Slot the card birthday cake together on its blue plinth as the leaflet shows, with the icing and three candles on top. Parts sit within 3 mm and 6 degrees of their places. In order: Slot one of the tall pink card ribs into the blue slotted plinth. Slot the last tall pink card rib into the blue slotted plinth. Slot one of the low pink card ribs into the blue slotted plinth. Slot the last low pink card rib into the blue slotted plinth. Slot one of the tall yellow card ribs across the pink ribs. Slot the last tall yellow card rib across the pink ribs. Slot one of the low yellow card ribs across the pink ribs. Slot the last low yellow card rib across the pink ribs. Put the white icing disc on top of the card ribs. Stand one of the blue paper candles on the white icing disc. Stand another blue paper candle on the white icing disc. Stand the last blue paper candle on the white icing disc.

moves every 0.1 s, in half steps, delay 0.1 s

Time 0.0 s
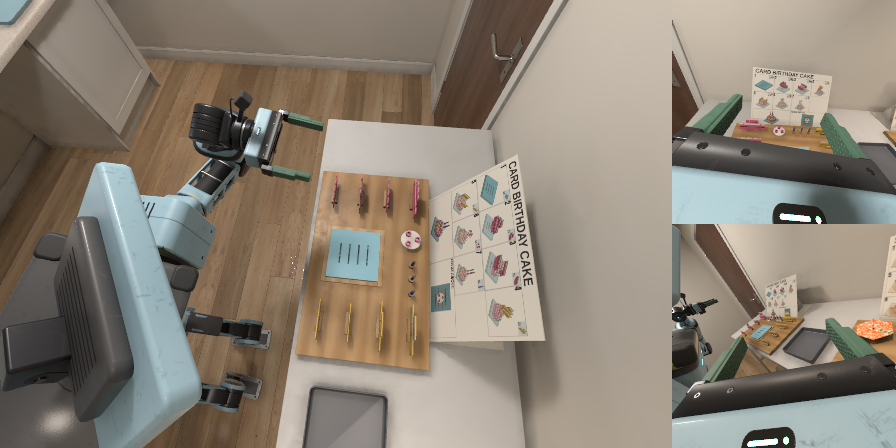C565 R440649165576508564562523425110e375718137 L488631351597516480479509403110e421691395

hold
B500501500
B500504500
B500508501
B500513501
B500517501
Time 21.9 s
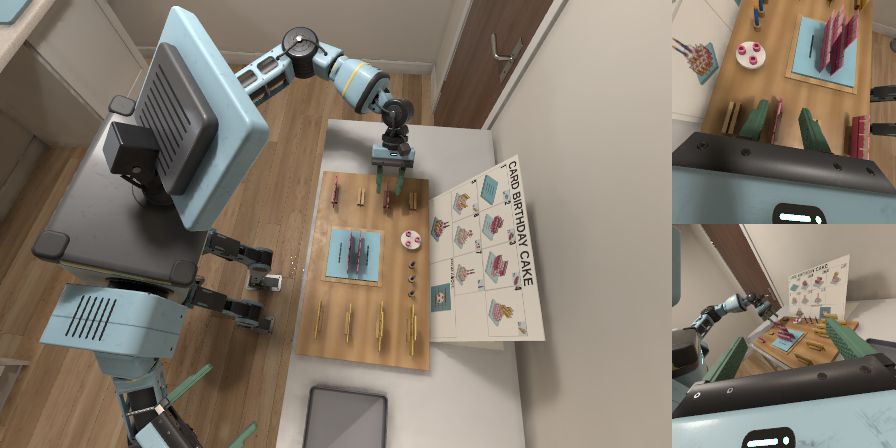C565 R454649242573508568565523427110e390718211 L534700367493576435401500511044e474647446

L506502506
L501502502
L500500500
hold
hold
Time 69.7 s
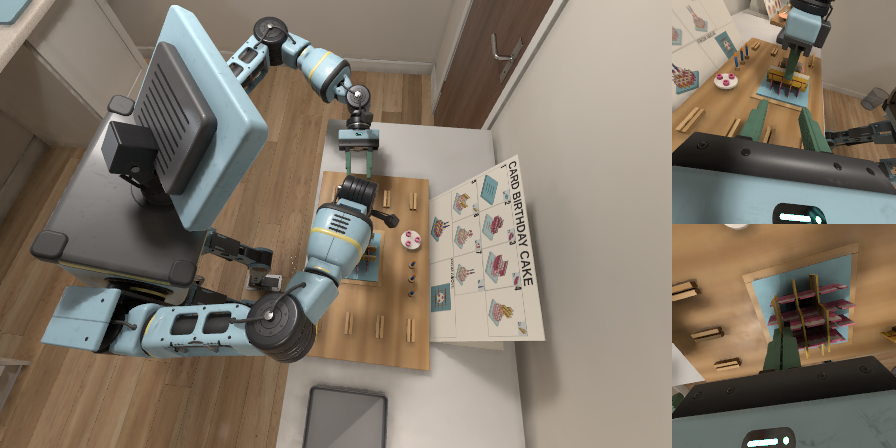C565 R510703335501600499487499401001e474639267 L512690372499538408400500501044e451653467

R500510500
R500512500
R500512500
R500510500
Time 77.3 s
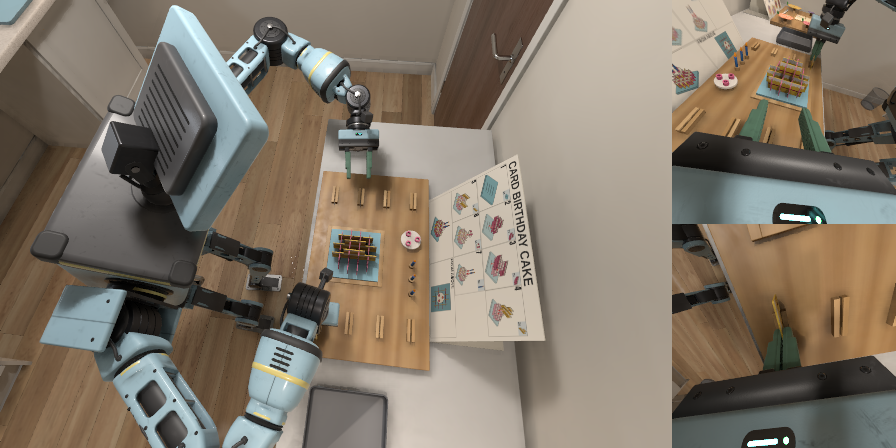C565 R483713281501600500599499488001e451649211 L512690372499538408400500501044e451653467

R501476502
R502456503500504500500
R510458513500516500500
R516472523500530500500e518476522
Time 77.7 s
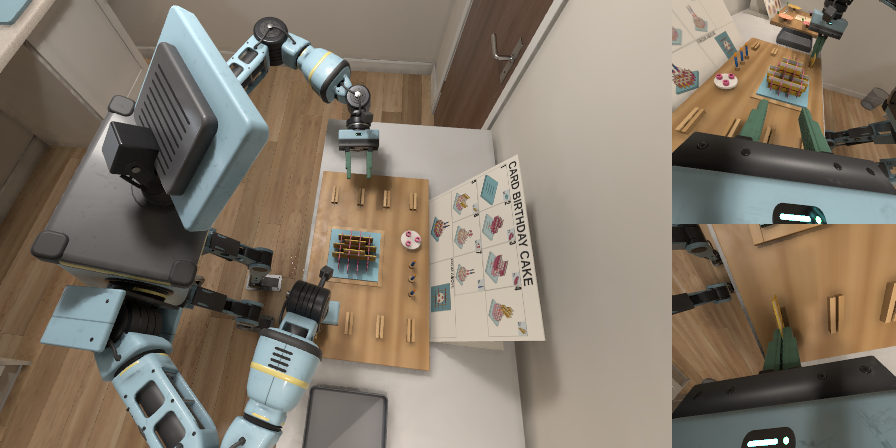C565 R484709281501600500599499487001e451647211 L512690372499538408400500501044e451653467

R518482526500536500500
R519488528500536500500
R519492528500536500500
R519490528500538500500
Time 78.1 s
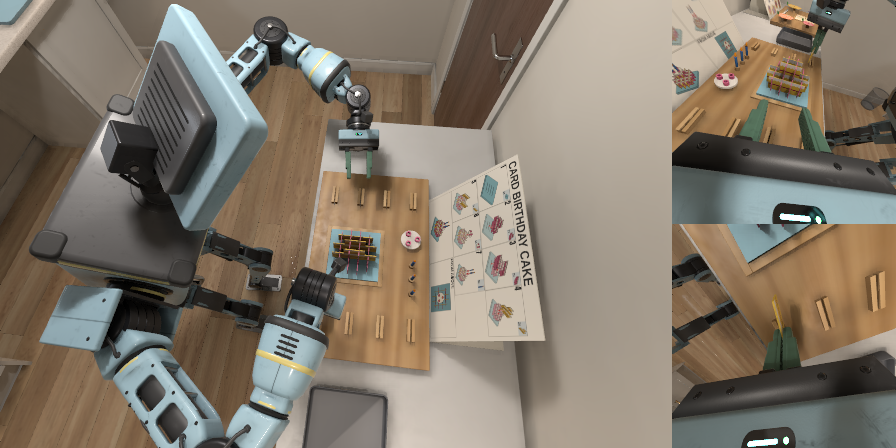C565 R488704287500600500592500460001e456643218 L512690372499538408400500501044e451653467

R519488528500538500500
R519490528500536500500
R519490528500536500500
R520490530500536500500
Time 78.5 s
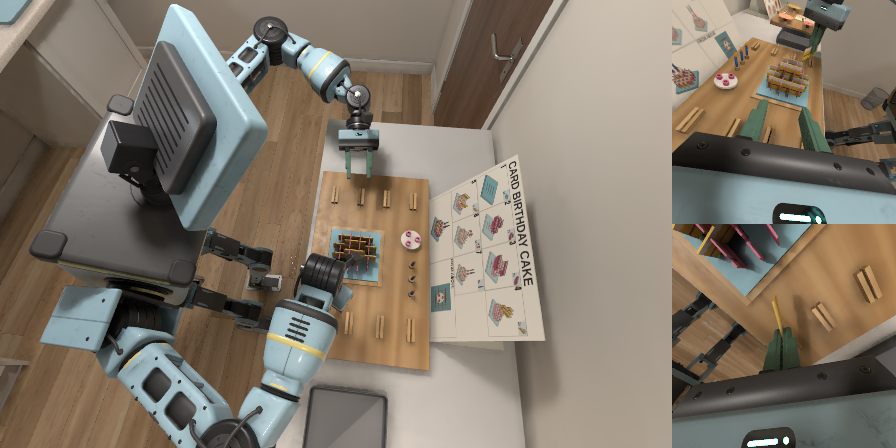C565 R491702292500600500579500439001e460642223 L512690372499538408400500501044e451653467

R520490530502536499500
R519490528502536499500
R519490528500538500500e513482530
R519490528500538500500e514484531
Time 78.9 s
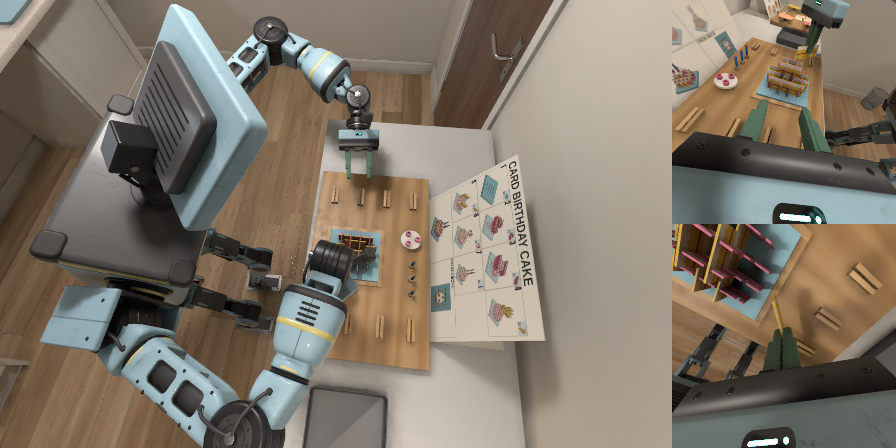C565 R496700299500600500560500420001e463640229 L512690372499538408400500501044e451653467

R519490528500536500500e513488530
R519490528500536500500
R519492528500538500500
R520490530500538500500
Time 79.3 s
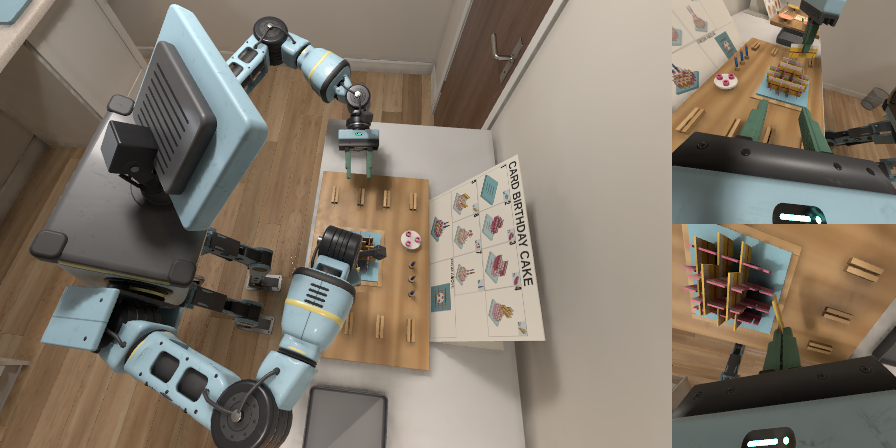C565 R500697306500600500532500405001e467637238 L512690372499538408400500501044e451653467

R519490528500536500500
R519490528499536498500
R519490528499536498500
R518492526502532499500
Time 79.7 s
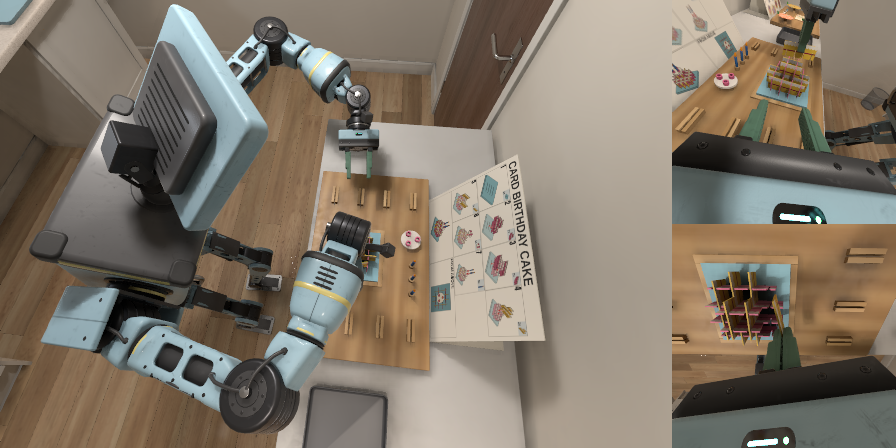C565 R504695312500600499505499400001e469635245 L512690372499538408400500501044e451653467

R513502518502524499500
R509512511500516500500
R506512506500508500500
R502506503500504500500
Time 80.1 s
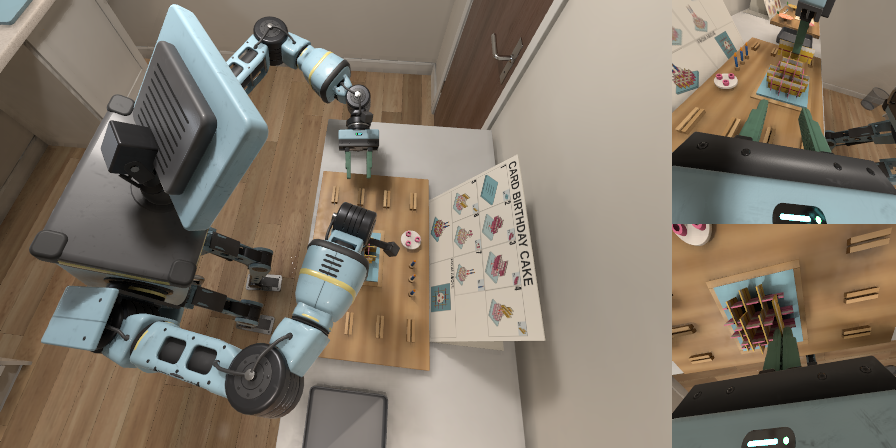C565 R507696315500600500489500401001e470636248 L512690372499538408400500501044e451653467

hold
hold
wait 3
R500502500
R500506500
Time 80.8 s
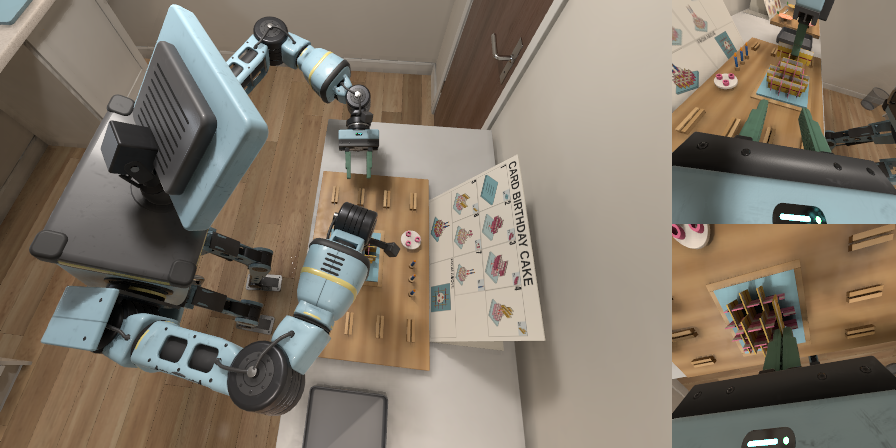C565 R507697316501600500488500401001e470636248 L512690372499538408400500501044e451653467

R500510500
R500512500503500501500
R500512500
R502512499
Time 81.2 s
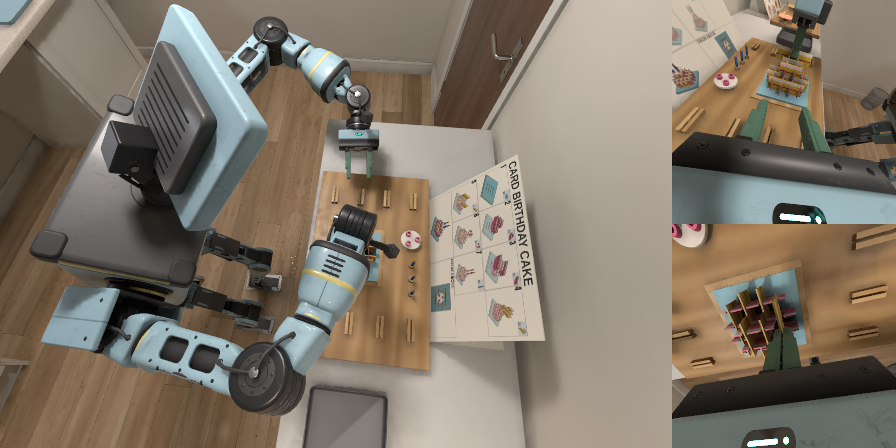C565 R507699316500600501487501401001e471637248 L512690372499538408400500501044e451653467

R500512500
R500512500
R500510500
R500510500
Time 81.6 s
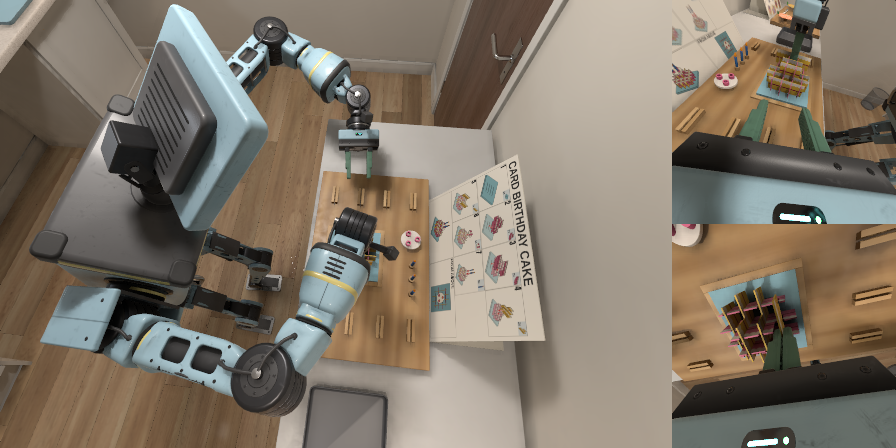C565 R507701316500600501488501401001e471639248 L512690372499538408400500501044e451653467

R500510500
R500512500
R500512500
R500512500
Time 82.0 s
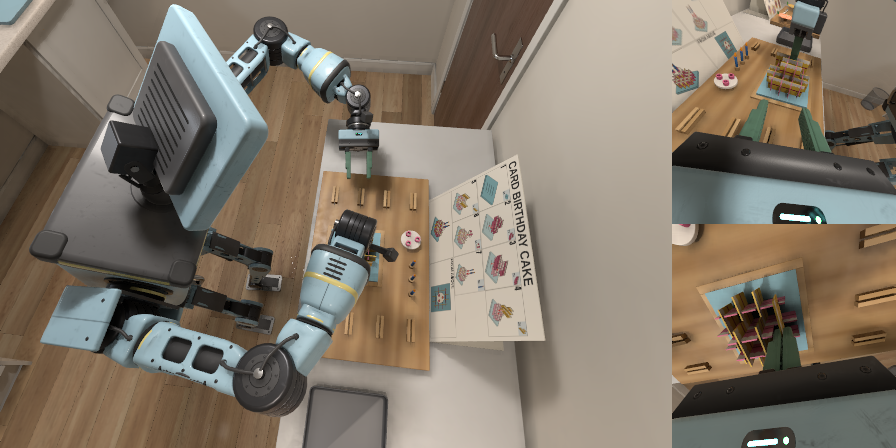C565 R507704316500600501488501401001e471640247 L512690372499538408400500501044e451653467

R500512500
R500510500
R500510500
R500512500
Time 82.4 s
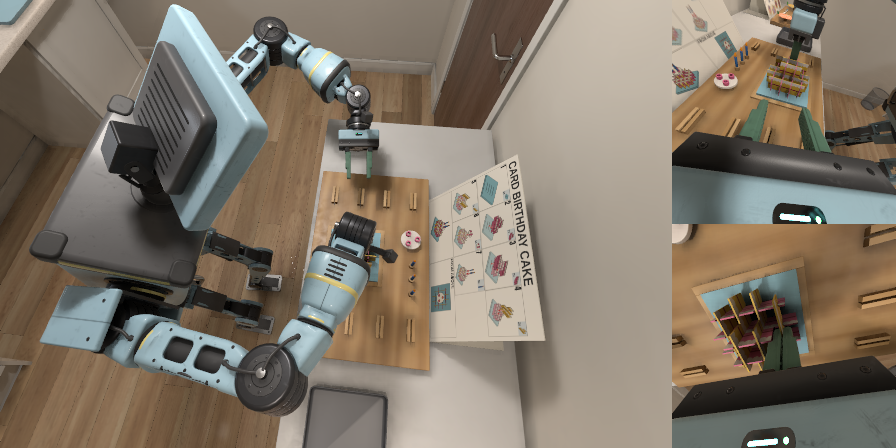C565 R507706316500600501488501401001e471641247 L512690372499538408400500501044e451653467

R500512500
R500512500
R498512501
R500512500
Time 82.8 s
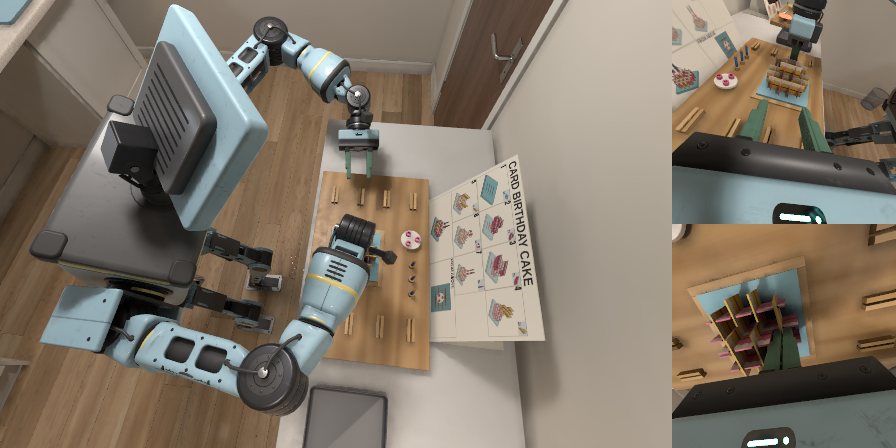C565 R507709316500600501488501401001e472643247 L512690372499538408400500501044e451653467

R500510500
R500510500
R500508500
hold
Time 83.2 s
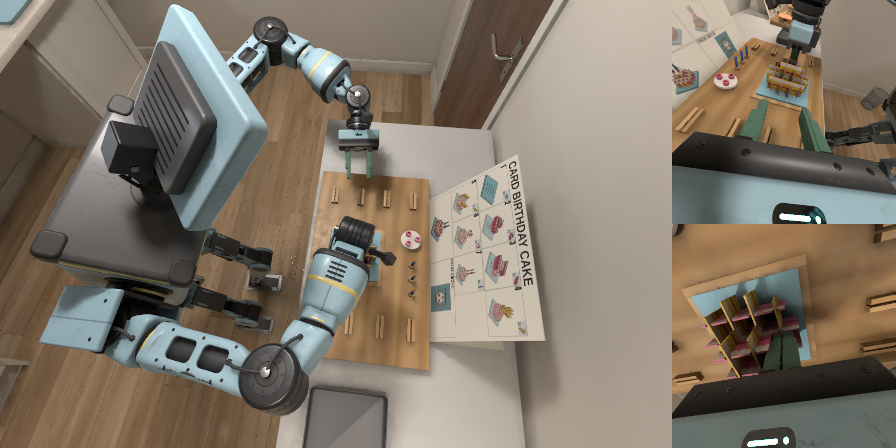C565 R507710316500600501488501401001e472643248 L512690372499538408400500501044e451653467

hold
R500500500
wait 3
R500500500500500500512
hold
hold
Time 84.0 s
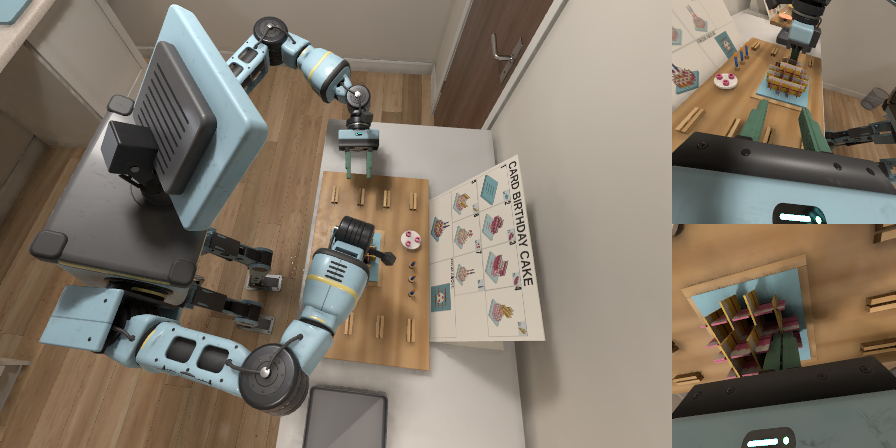C565 R507710316500600501488501401005e472643248 L512690372499538408400500501044e451653467

hold
hold
R500484500
R500466500
R500450500
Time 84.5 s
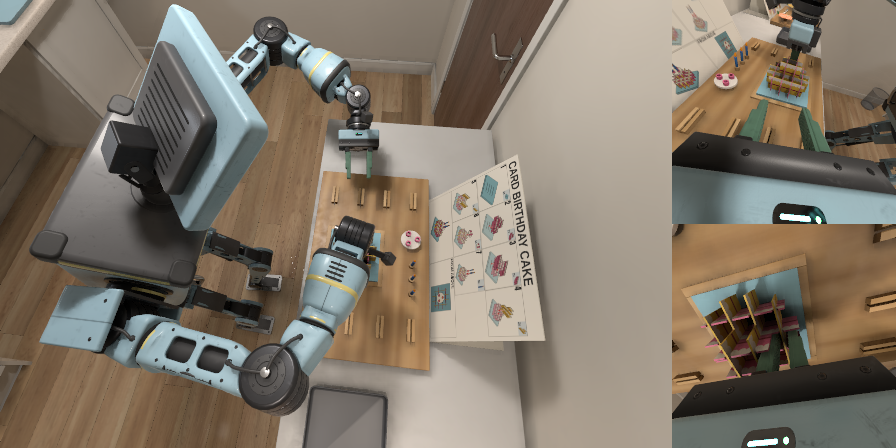C565 R507708316500600501488501401013e471642247 L512690372499538408400500501044e451653467

R500446500
R504440502499498498500
R510442506498498497500
R538470517498500485500
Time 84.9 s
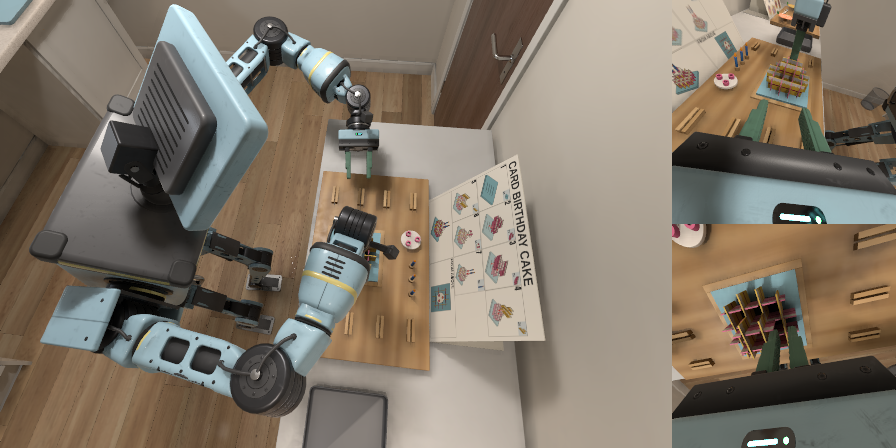C565 R508696316501600500488501401013e470636248 L512690372499538408400500501044e451653467

R574508531496502474518
R592530538495500468500
R595534539496500465532
R592536538495500464500
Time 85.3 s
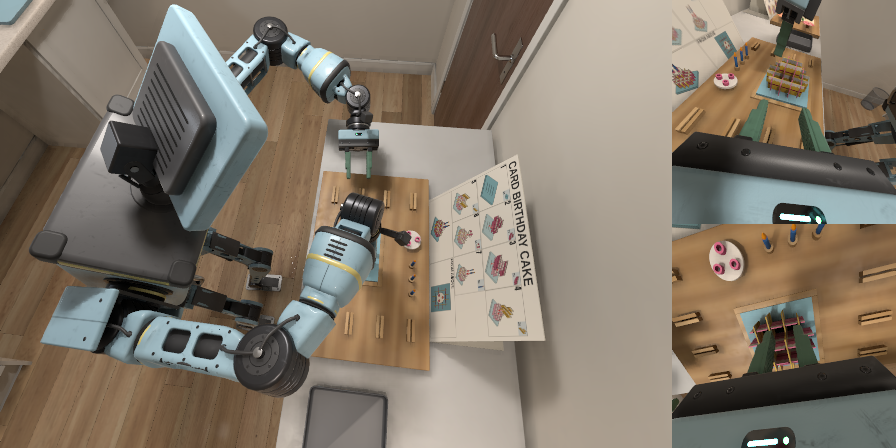C565 R523697323520598498488500401038e473638259 L512690372499538408400500501044e451653467

R590536537495502464528
R590536537496502465500
R587534537496500465518
R574528531497500472500
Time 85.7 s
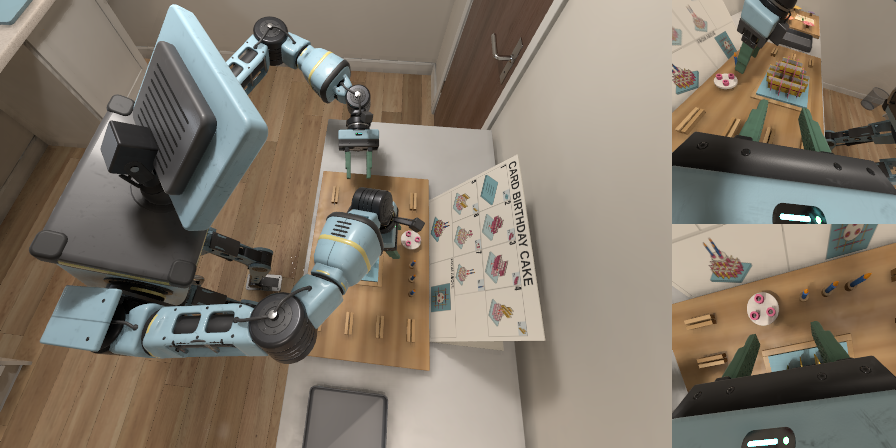C565 R540704330541591495487500401073e475642269 L512690372499538408400500501044e451653467

R553520522497500479500
R530512512499500487500
R513506506500500493500
R505502501
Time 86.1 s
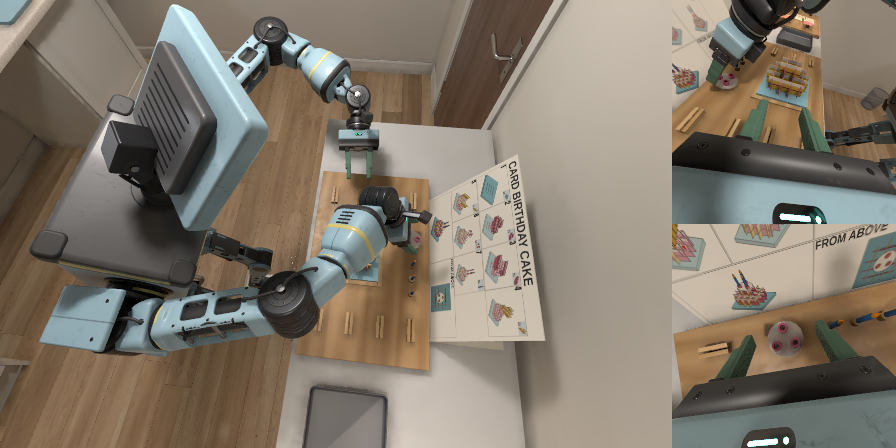C565 R552708335555583493487500401084e475647279 L512690372499538408400500501044e451653467

hold
hold
hold
hold
R500516500497498499497e498498504
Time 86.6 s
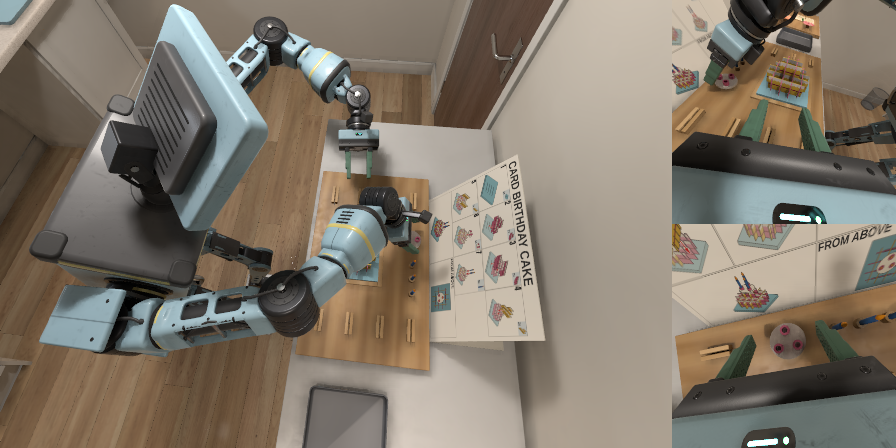C565 R552708335555583493487500401084e475648279 L512690372499538408400500501044e451653467

R500534500495498499500e500510512
R498538501496498498497
R498534501
R500520500500500500497
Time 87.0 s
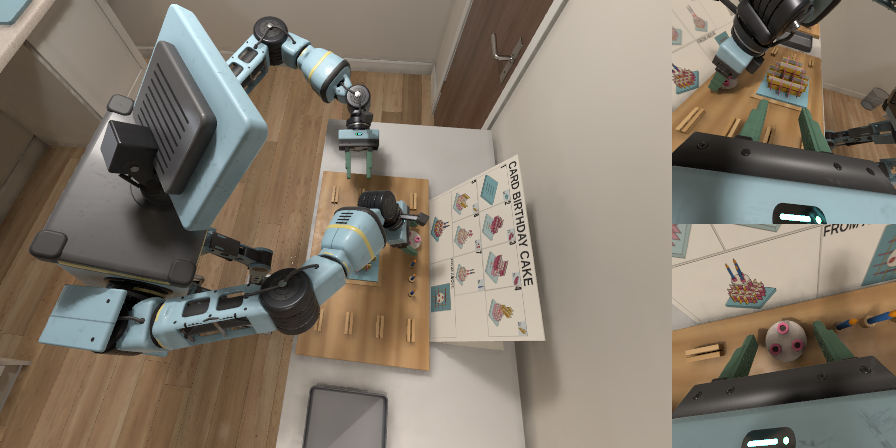C565 R552715335556582492489498401078e475649280 L512690373499538408400500501044e451653467

hold
R500500500500500500497
hold
R500500500500500500497
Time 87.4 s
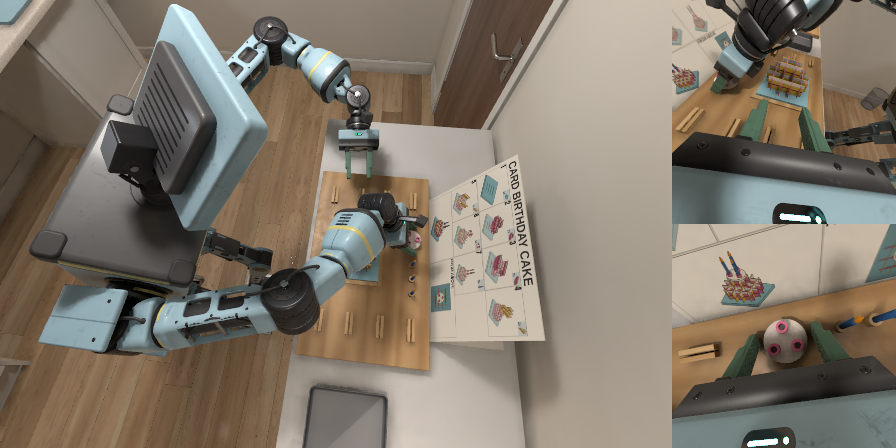C565 R552716335556582492489498401072e475651281 L512690372499538408400500501044e451653467

hold
R500500500500500500497
hold
R500500500500500500497
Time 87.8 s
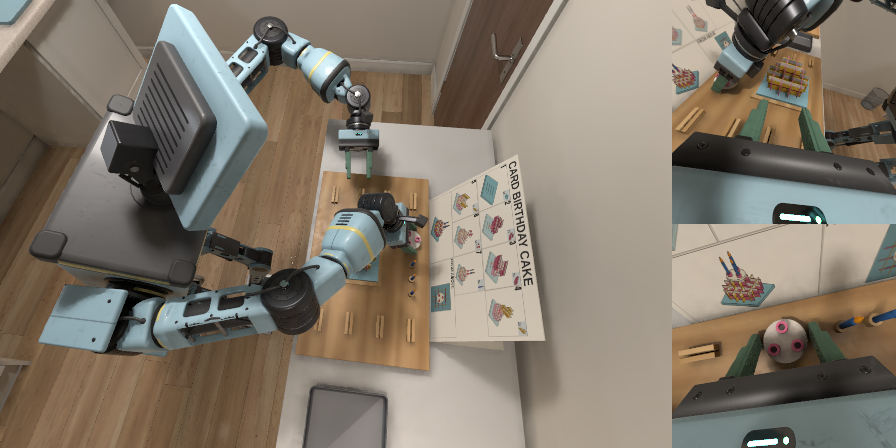C565 R552716335556582492489498401066e475651281 L512690372499538408400500501044e451653467

hold
R500500500500500500497
hold
R500500500500500500497
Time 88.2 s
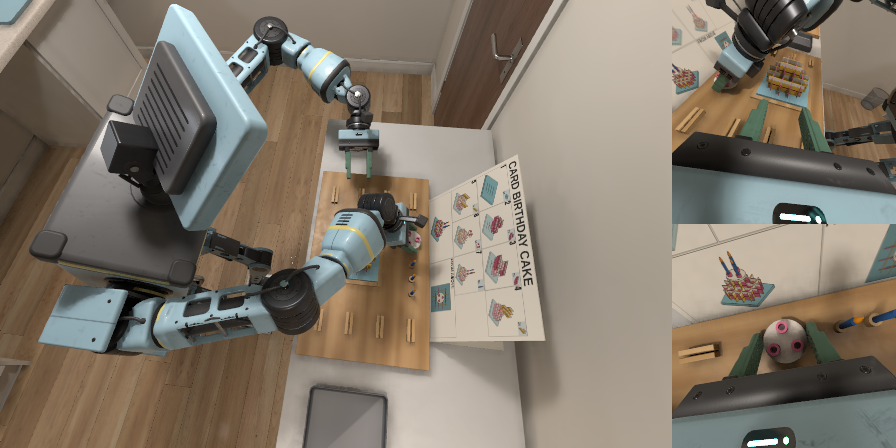C565 R552716335556582492489498401060e475651281 L512690372499538408400500501044e451653467

hold
R500500500500500500497
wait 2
R500496500
R496478500
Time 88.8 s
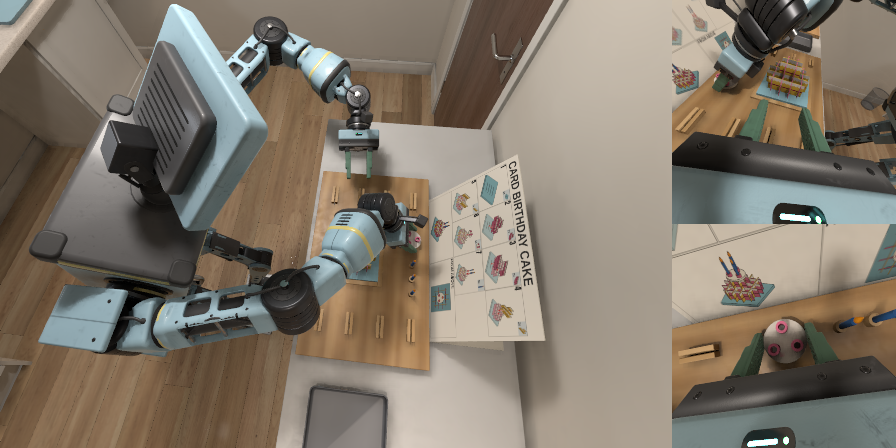C565 R552716335556582492489498401056e475651281 L512690372499538408400500501044e451653467

R489454497
R467438492
R441434486
R422442481501500502500
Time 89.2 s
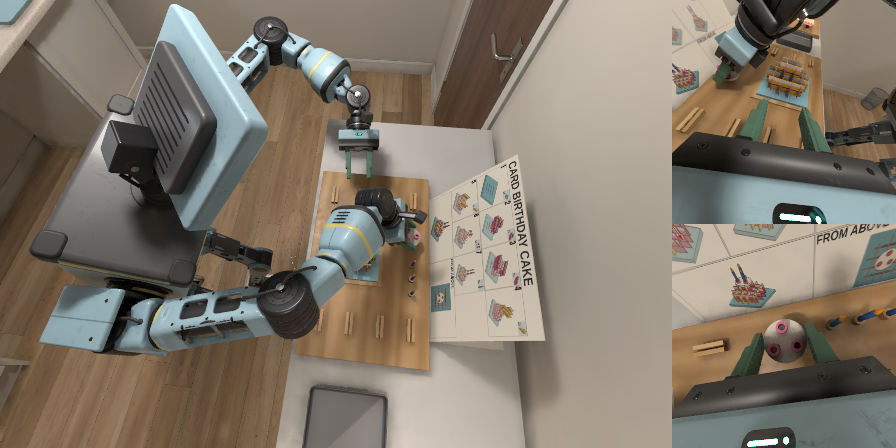C565 R547706334556582492489498401056e475641274 L512690373499538408400500501044e451653467

R411454479
R406460479501502502500e480444447
R406460479e478446455
R408464478501502502500e477454458
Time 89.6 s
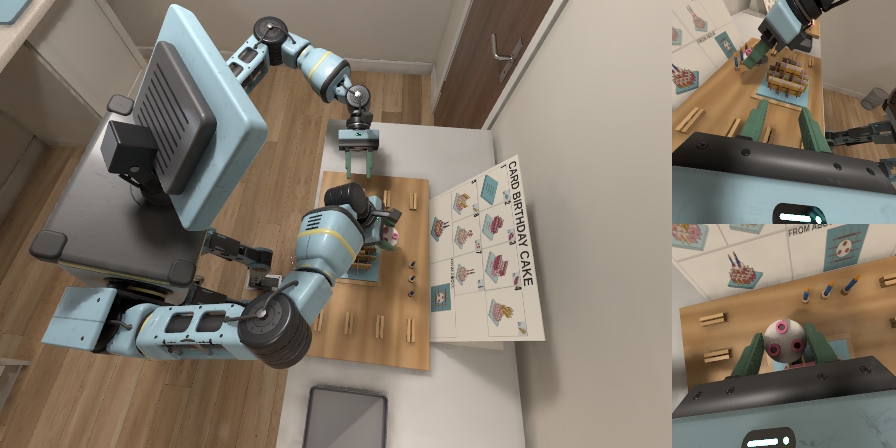C565 R530697330556582493489499401056e472632265 L512690372499538408400500501044e451653467

R412472478
R435492485
R463510492
R484516496
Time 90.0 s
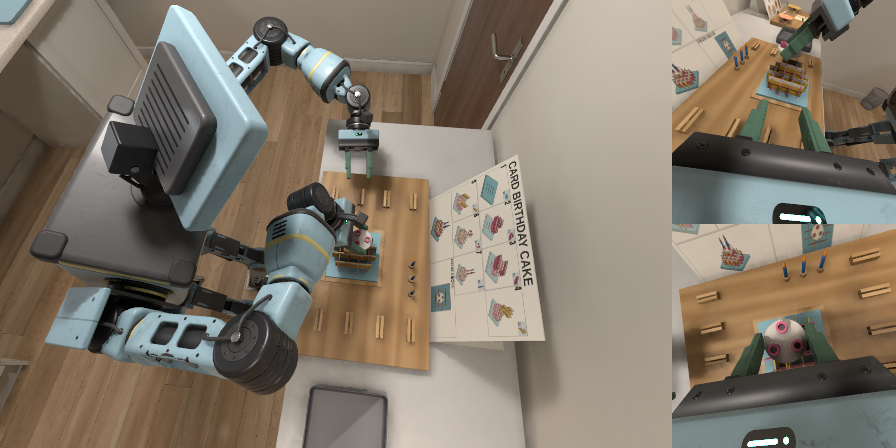C565 R512692326556583493488500401056e468625257 L512690372499538408400500501044e451653467

R493508497
R497504499
hold
hold
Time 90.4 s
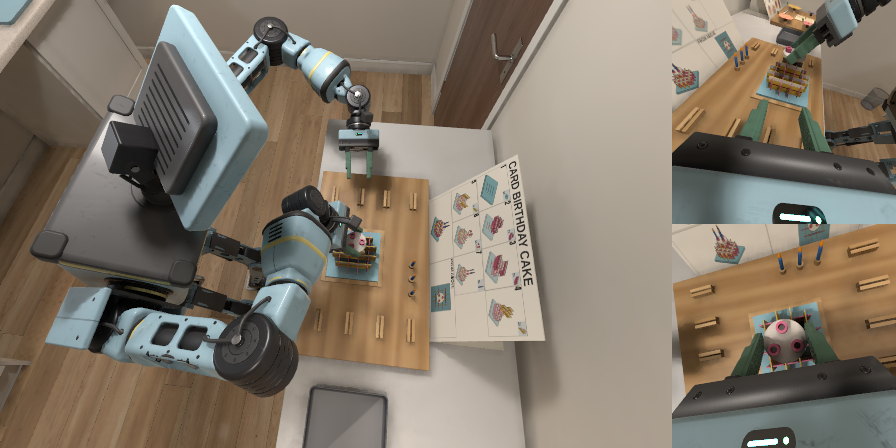C565 R511693325555583493488500401056e468625257 L512690372499538408400500501044e451653467

R500500500
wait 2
R500502500
R500504500501498502500
R499508498
R499508498
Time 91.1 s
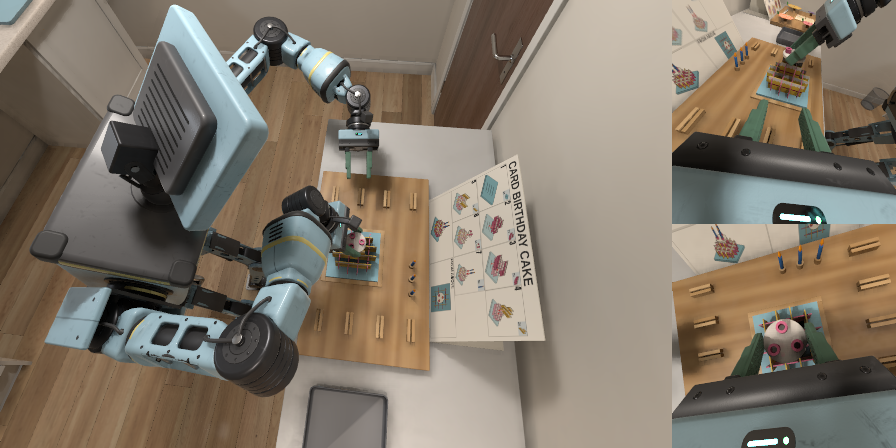C565 R511694325555583493488500401056e468625256 L512690372499538408400500501044e451653467

R500510500
R500510500
R500510500
R500508500
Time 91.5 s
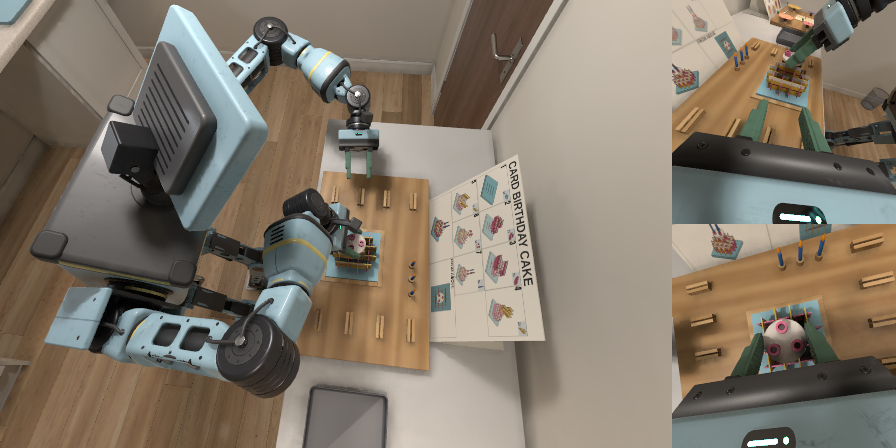C565 R510696325555583494489500401056e469627256 L512690372499538408400500501044e451653467

R500508500
R500508500
R500508500
hold
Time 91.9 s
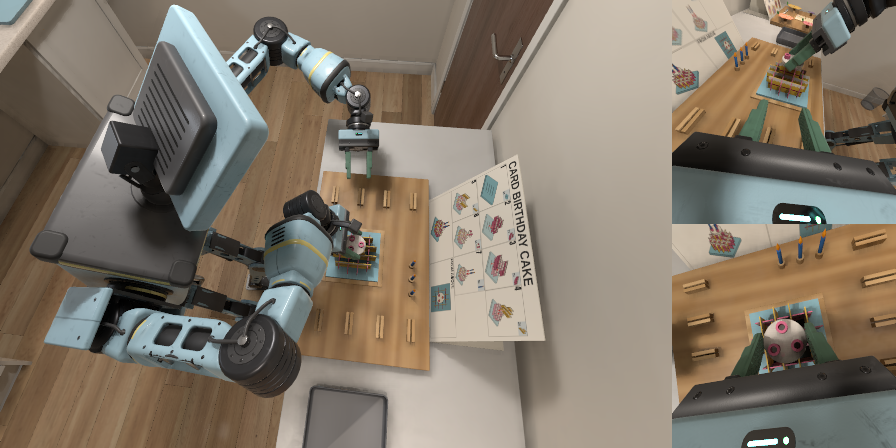C565 R510698325555583494489500401056e469627256 L512690372499538408400500501044e451653467

hold
hold
R500500500500500500500
hold
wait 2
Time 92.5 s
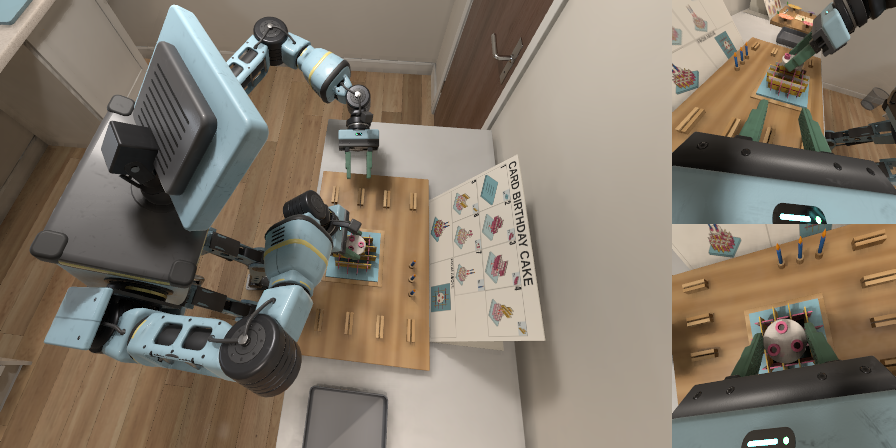C565 R510698325555583493489500401056e469627256 L512690372499538408400500501044e451653467

R500500500500500500514
hold
hold
hold
R503492501
